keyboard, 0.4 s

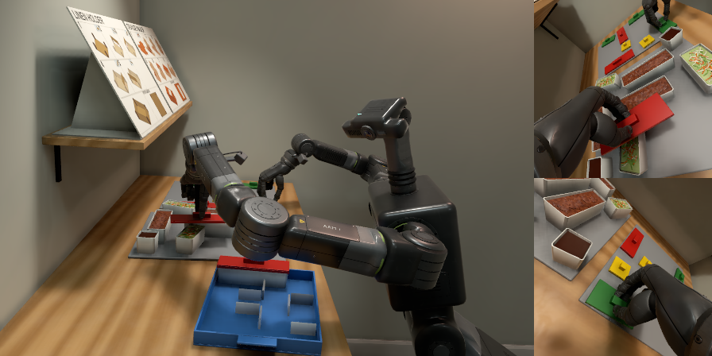R 41 483 1541, 0 100 0, -99 0 -11, 11, tips 15 30 125, 24 56 126, 6 56 126, -10 41 63, -21 40 56. L -148 416 1188, 1 100 0, 21 0 -98, 11, tips 15 -33 124, 23 -59 125, 6 -59 125, -10 -43 56, -22 -41 51. Base. Camera 1365, 2 25 97, 100 -7 0

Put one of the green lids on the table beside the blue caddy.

R> r27 w1 x11 middle 0 -1 -1 ring 0 0 -3 little 0 1 -3 L> d12 r3 w63 e7 x11
